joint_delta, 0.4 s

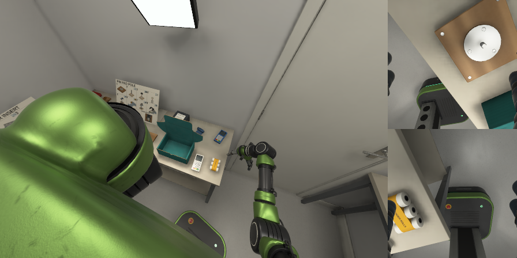R joints -24 22 74 39 -80 108, 561 69 113, 3 3 -100, 6 -100 -3, 126, tips 0 -75 146, 12 74 147, -12 74 147. L joints 79 26 73 41 -100 89, 254 740 139, 1 3 -100, 95 -32 0, 126, tips 0 75 145, 12 -74 147, -12 -74 147. Torso joints 750. Base. Camera 92 56 928, 47 38 -79, 64 -77 0

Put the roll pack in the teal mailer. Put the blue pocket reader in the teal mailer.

R502495508501497500500 L501495512501496502500 B525544491
